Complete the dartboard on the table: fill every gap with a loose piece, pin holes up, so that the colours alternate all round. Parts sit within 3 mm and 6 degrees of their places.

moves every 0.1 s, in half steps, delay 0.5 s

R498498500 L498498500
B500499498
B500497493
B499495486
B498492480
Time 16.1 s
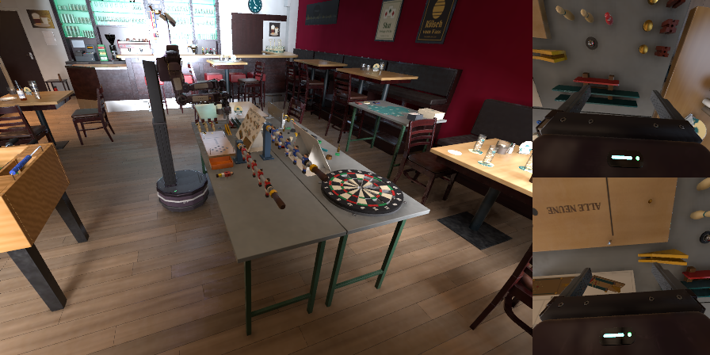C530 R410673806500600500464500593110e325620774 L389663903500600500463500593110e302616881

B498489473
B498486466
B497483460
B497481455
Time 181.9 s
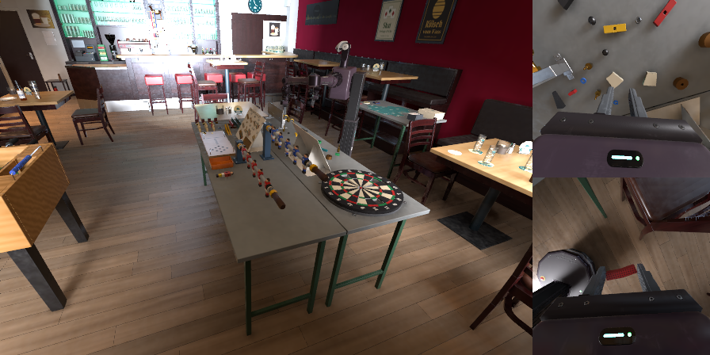C530 R638686999480598501503500600056e717586999 L543661832500600500491500400027e595579783

R453500491500494500500 L456536483
R421500485500492500500 L426562469
R400498479500490500500 L404582461
R410498479500490500500 L396588457
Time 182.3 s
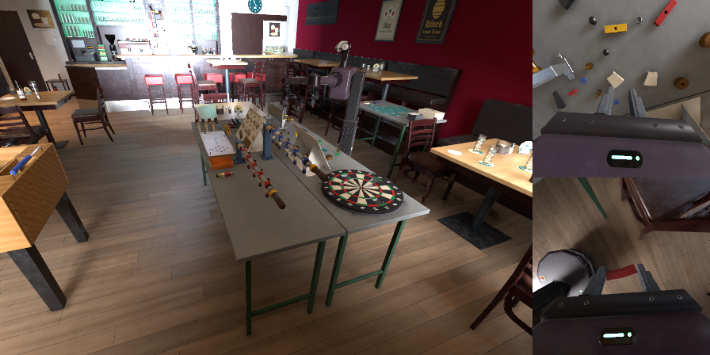C530 R638686999480598501504500600056e718586999 L543661832500600500491500400027e595579783

R436498485500492500500 L406586461
R471498492 L440572474
L474556489
L495536495
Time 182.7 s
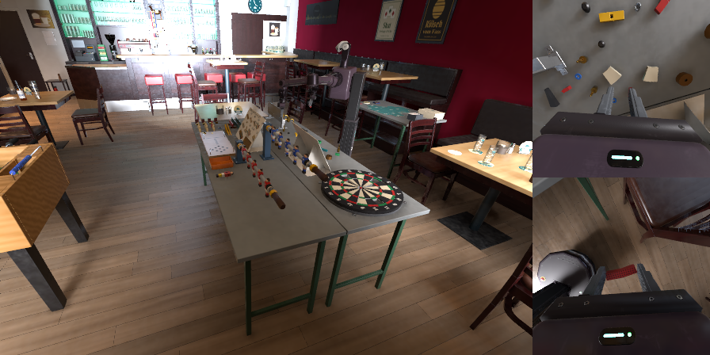C530 R625686999480598500499500600056e702586999 L531671828501600500491500400027e587580791

L502522498
L502510500
hold
hold
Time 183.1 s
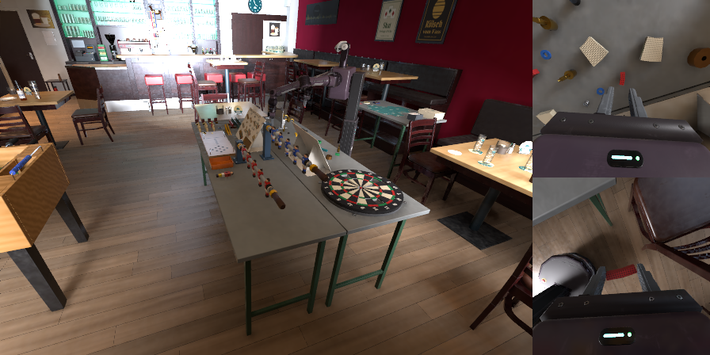C530 R612687999481598499494500600056e694586999 L513690821501600500491500400027e579587806

R502498500
hold
hold
hold
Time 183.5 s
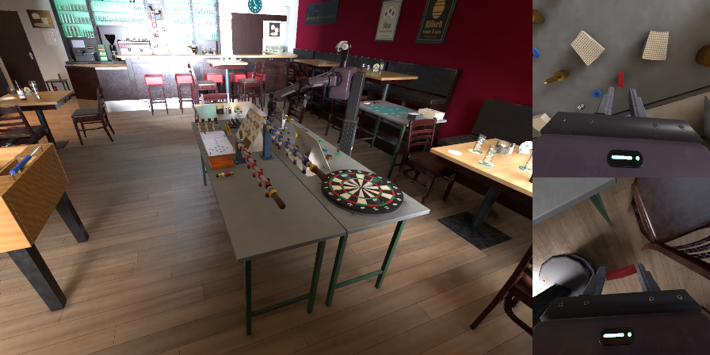C530 R613686999481598499494500600056e694586999 L513694820500600500491500400027e578589807

L504498501
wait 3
L504522499
L504548499
L502562500
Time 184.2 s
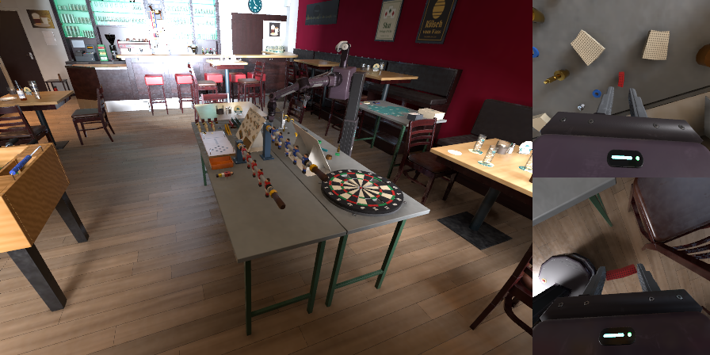C530 R613686999481598499494500600056e694586999 L513694821500600500491500400027e578589807

L502560502
L504544501
L504524501
L502510500
hold
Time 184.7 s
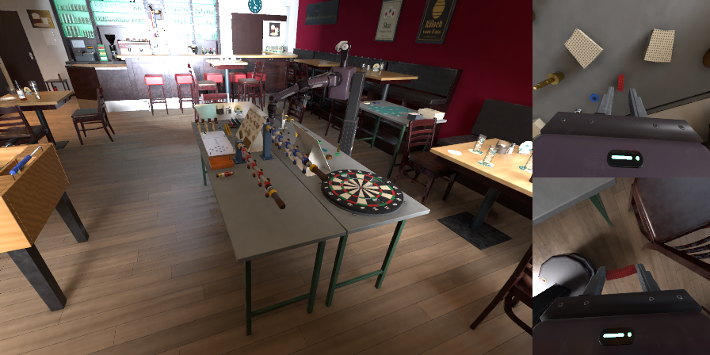C530 R613686999481598499494500600056e694586999 L513703821500600500491500400027e577595810

hold
hold
L504496499500500500473
hold
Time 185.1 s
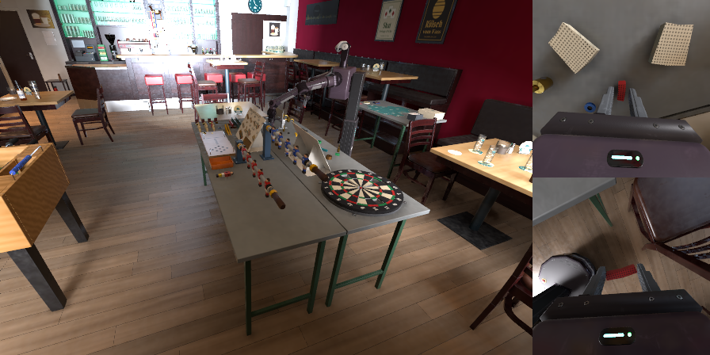C530 R613686999481598499494500600056e694586999 L513710821500600500491500400027e577599814

hold
hold
hold
hold
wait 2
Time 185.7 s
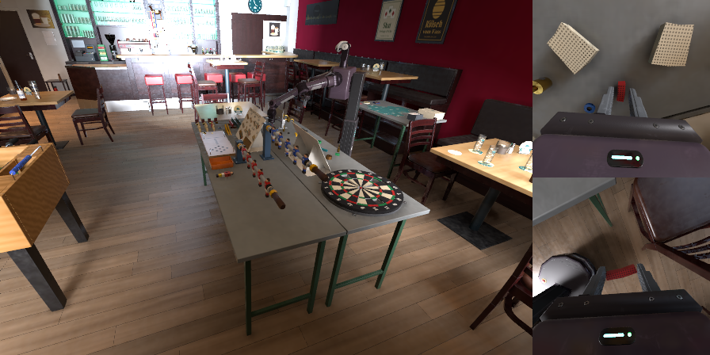C530 R613686999481598499494500600056e694586999 L513710821500600500491500400026e577599813

R500498478 L502478500
R497498453500502500500 L502452500
R493498421502504500500 L502424498
R488500396500506500500e472500499 L506404499500502500500
R488500384500506500500e458500496 L517396516500504500500
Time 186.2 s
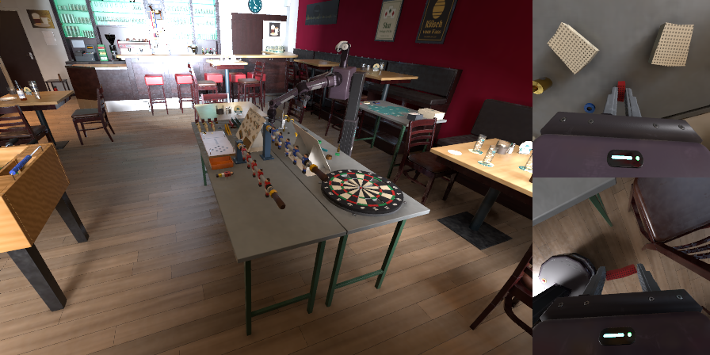C530 R613686999481598499494500600056e694586999 L513710821500600500491500400013e577599813

R486498383500506500500e452504495 L532396537500506500500
R488500384500506502500e447506492 L551396563500510500500
R490500386500506502500 L568394582500514498500e517454477
R487498388498506500500 L574394592500516498500
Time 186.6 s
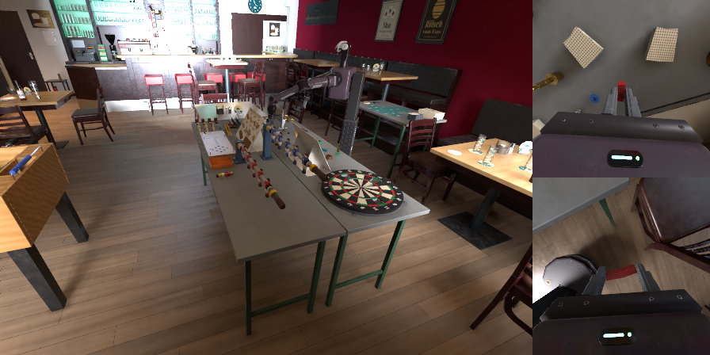C530 R611686999481598500497500600056e692586999 L513695821500600500490500400013e578590806

R487500388498506500500 L575398594500516498500e503454505
R488500386500506500500 L573422594498516498500e497450518
R488498386500506500500 L573446594498516500500e490458529
R488500384500506500500 L575472594500516498500e485474534
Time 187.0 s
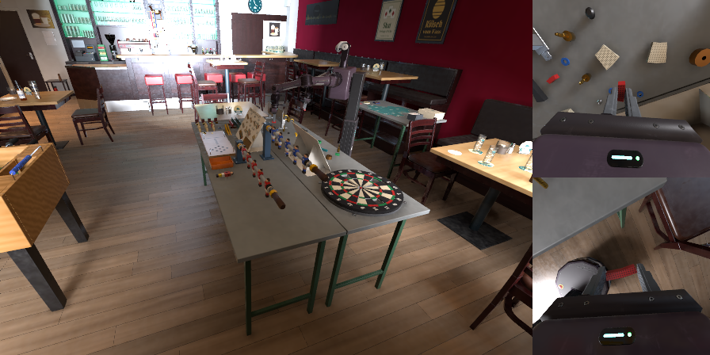C530 R608686978480598501502499600056e681587999 L523672833499600501483500401013e584580797

R488500386500506500500 L575490594500516498500e479482543
R488498386500506502500 L573498594500516498500e477474555
R488498386500506502500 L574500592500514500500e478472561
R487498388500508500500 L567500584502514500500e480482559
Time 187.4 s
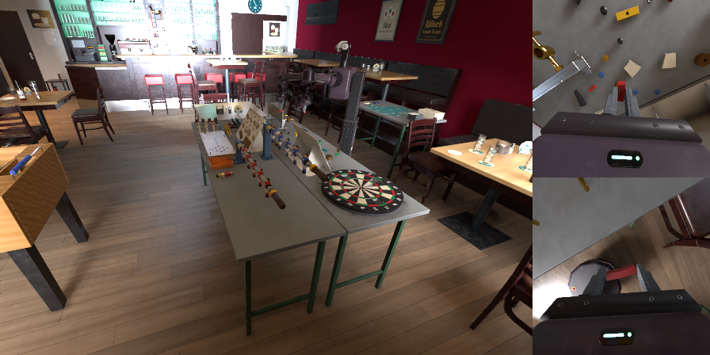C530 R604687949481598502507500600056e663589999 L540654856499600500470499405013e584570798

R489500390500506500500e428498407 L557500572502512498500e483490554
R492500413500504500500e446488420 L536498544500508498500
R495498442e469496447 L515498517
R499498471 L505498505
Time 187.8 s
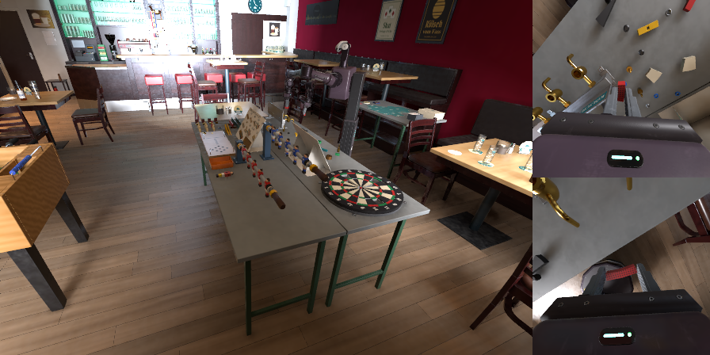C530 R601687927480598503511500599056e644593988 L554654874499600499460499408013e580565808

hold
R504498503498502502500
hold
R502498500500500500500
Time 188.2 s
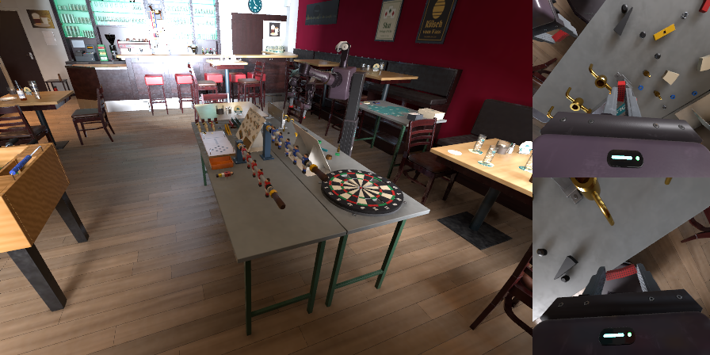C530 R599687908481598504515499599056e632593971 L562654884500600500454500411013e578563816

hold
hold
hold
R504500503
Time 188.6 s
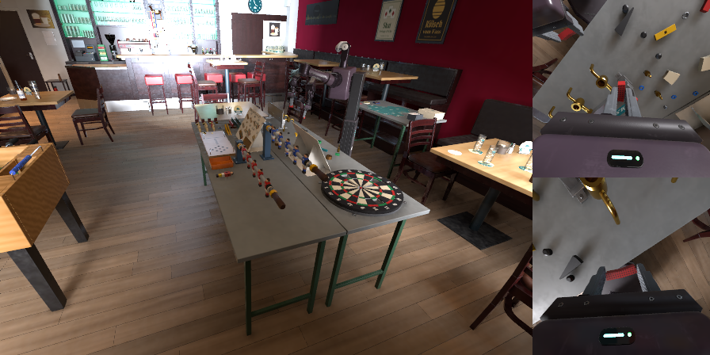C530 R599687907480598503516500599056e632593971 L562654885500600500454500411013e578563816

R503500505 L504500503
hold
hold
hold
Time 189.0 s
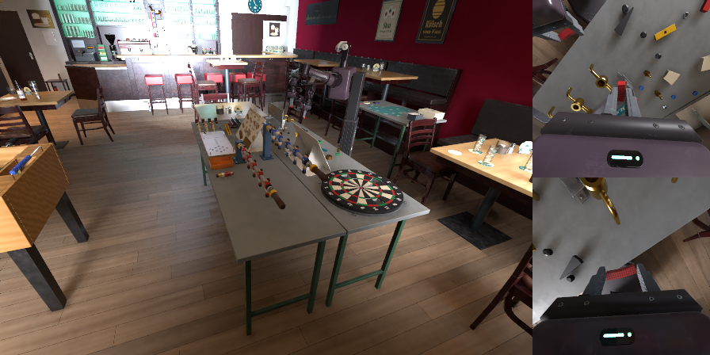C530 R599687907480598503515500599056e631593970 L562654884500600500454500411013e578563816

B499501500
B498503501
B495507502
B492510503
B490514505
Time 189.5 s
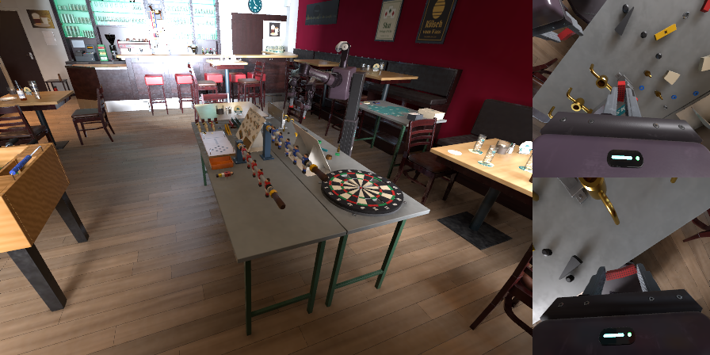C530 R599687907480598503515500599056e632593971 L562654885500600500454500411013e578563816

B488517506
B485521507
B482524508
B480527509
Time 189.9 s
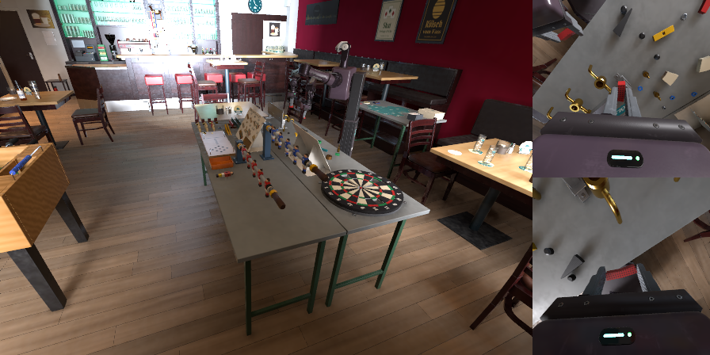C530 R599687903480598503515500599056e632593967 L562654880500600500455500411013e579563812

B478530509
B475533510
B473536512
B471539513
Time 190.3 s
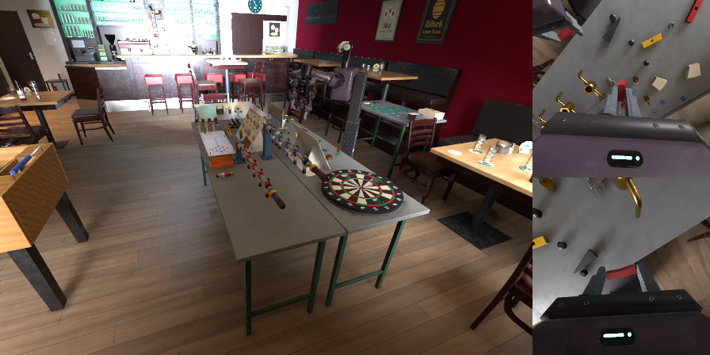C530 R600687889480598502512500599056e631593955 L564654865500600500457500410013e582563799

B470541514
B468543514
B466546515
B464548516
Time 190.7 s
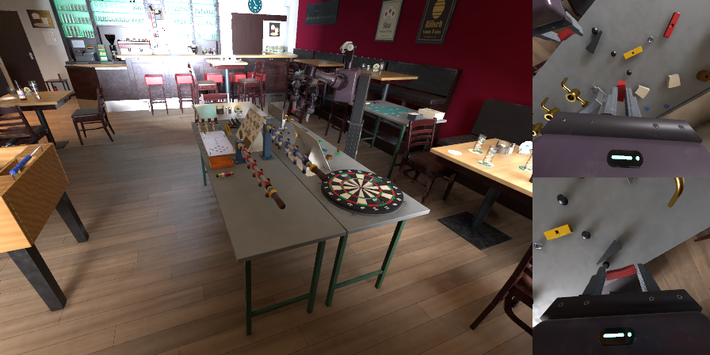C530 R603687870480598502509500600056e632593935 L567654846500600500460500408013e588563778

B462550517
B461552517
B460553517
B459555518
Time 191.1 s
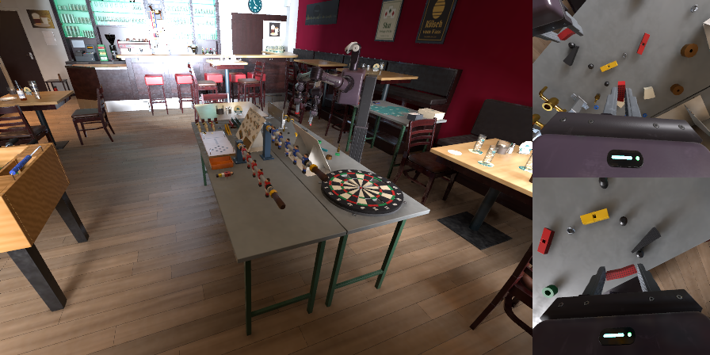C530 R608687839480598501504500600056e634593909 L574654813500600500464500407013e596563750

B458556519
B457557519
B456558519
B455559519
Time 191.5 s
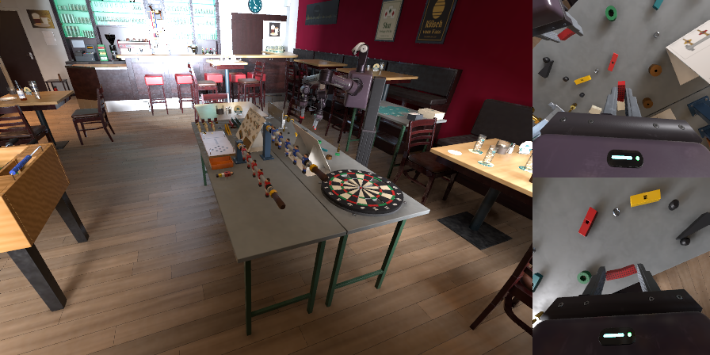C530 R614687810480598500500500600056e637593878 L581654782500600500469500405013e608563717

B455559519
B455559520
B456559520
B456559520
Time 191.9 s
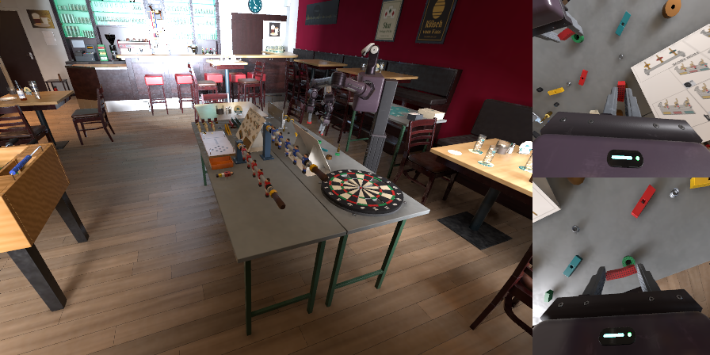C530 R624687775480598499494500600056e643593844 L593654745500600500474500403013e623563682

B456559519
B456559519
B457557519
B457556519
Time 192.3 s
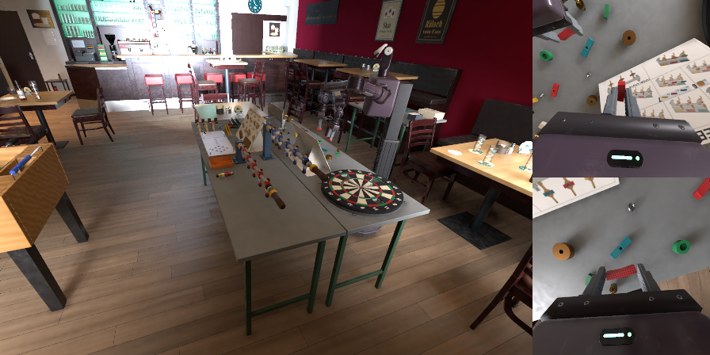C530 R636687739480598498488500599056e651593809 L607654707500600500480500402013e641563646

B458555518
B459554517
B460553517
B462551517
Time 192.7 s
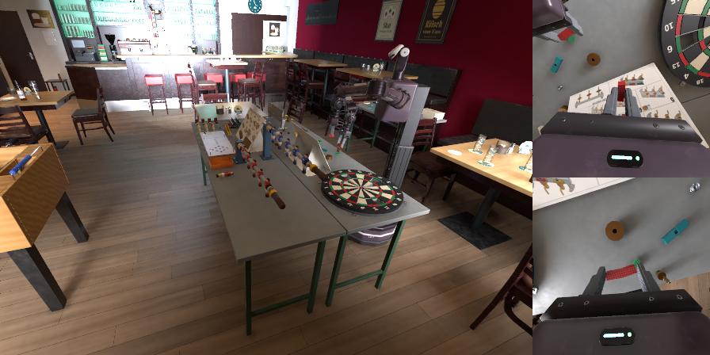C530 R650687704480598497482500598056e661593775 L623654671500600500486500401013e661563611

B464549517
B465547516
B467545514
B468542513
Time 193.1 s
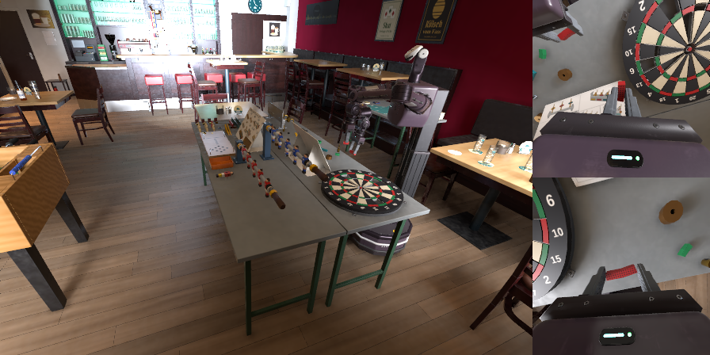C530 R668687669481598495476500597056e672593744 L642654634500600500492500400013e681563581

B470539513
B472537513
B475535511
B477531510
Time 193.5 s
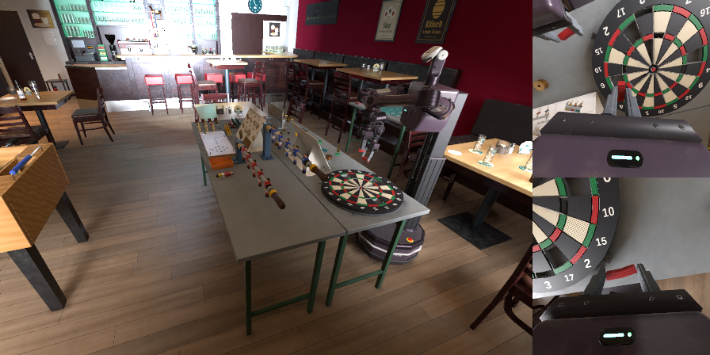C530 R682687643481598495471500596056e683593718 L658654607500600500497500400013e700563555

B479528509
B482525509
B484522507
B486519506
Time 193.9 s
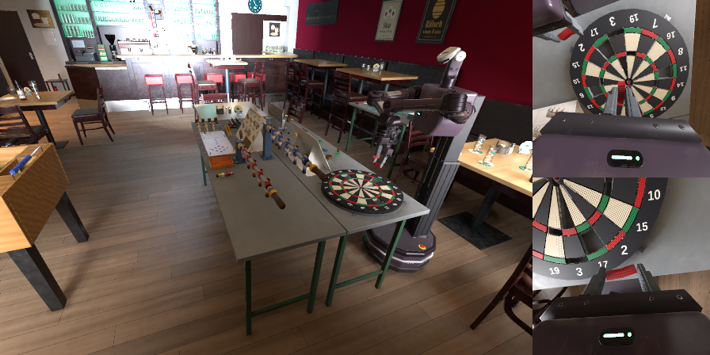C530 R693687625481598494468500595056e693593697 L670654588500600500500500400013e716563535

B489515505
B492512504
B494508503
B496505501
